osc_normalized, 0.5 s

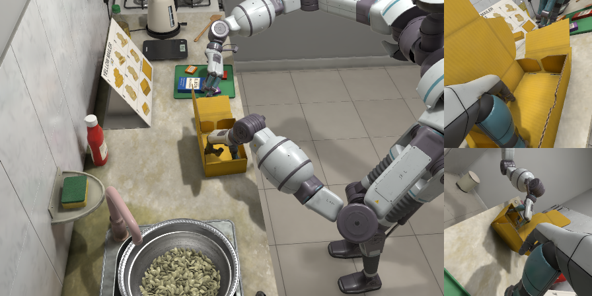R 767 -298 985, 42 26 -87, -8 96 25, 50, tips 21 10 153, 21 106 155, 8 54 93. L 730 14 918, -1 -1 -100, -82 57 0, 80, tips 21 10 153, 21 -126 154, 9 -54 93. Base. Camera 842 1146 2112, -7 -70 -71, -100 9 1

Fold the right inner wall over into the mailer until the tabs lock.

[0.001, 0.348, 0.160, 0.060, -0.099, -0.028, 0.52, 0.003, 0.091, -0.006, 0.004, -0.082, -0.006, 0.000, 0.000, -0.038, 0.000, 0.000, 0.000, 0.000, 0.000, 0.000, -0.29, 0.000, 0.000, 0.000, 0.006, 0.002, 0.001, 0.000, 0.000, 0.000, 0.000, 0.000, 0.000]
